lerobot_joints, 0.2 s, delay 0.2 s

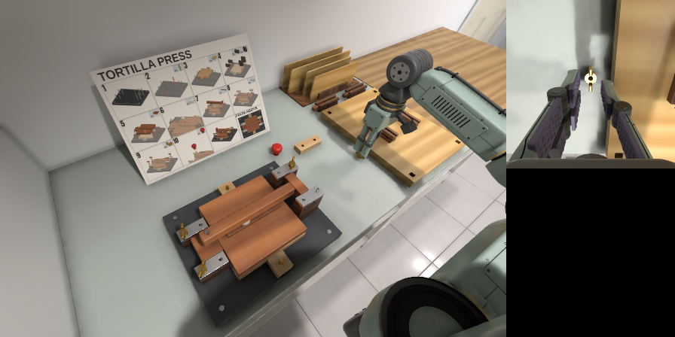R joints 80 102 -77 96 103 -102 1, 663 -257 930, 0 0 -100, 31 -95 0, 24. Torso joints 597. Base. Camera 261 218 1444, 60 -19 -78, -26 -96 3
{"j1.pos": 80.1, "j2.pos": 101.5, "j3.pos": -76.7, "j4.pos": 96.4, "j5.pos": 103.4, "j6.pos": -101.8, "j7.pos": 1.0, "grip.pos": 20, "t1.pos": 597.1, "forward.pos": 0.0, "left.pos": 0.0, "turn_left.pos": 0.0}

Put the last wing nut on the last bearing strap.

{"j1.pos": 80.4, "j2.pos": 99.7, "j3.pos": -78.5, "j4.pos": 98.0, "j5.pos": 101.5, "j6.pos": -99.9, "j7.pos": 1.7, "grip.pos": 20, "t1.pos": 596.8, "forward.pos": 0.1, "left.pos": 0.0, "turn_left.pos": 0.0}
